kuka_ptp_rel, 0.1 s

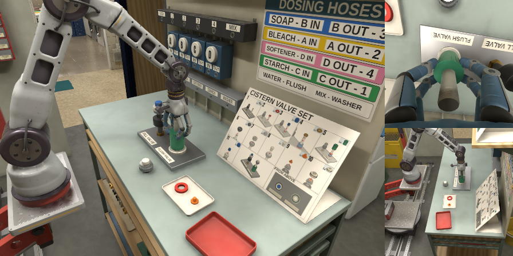R joints 6 21 112 0 47 -107, 777 -55 106, -1 0 -100, -19 98 0, 39, tips 19 -28 146, 18 28 146, -18 28 146, -18 -28 146. Torso joints 386. Camera 350 -830 621, 47 73 -49, 84 -54 0

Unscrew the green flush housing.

PTP_REL {A1 -0.03, A2 -0.01, A3 0.01, A4 -0.07, A5 -0.02, A6 -12.67}
GRIP(25.3)
SET_thumb({thumb_x 0.3, thumb_y -6.8, thumb_z 1.8})
SET_index({index_x 0.0, index_y 8.9, index_z 2.9})
SET_middle({middle_x 0.0, middle_y 8.6, middle_z 2.6})
SET_ring({ring_x 0.0, ring_y -9.7, ring_z 3.4})
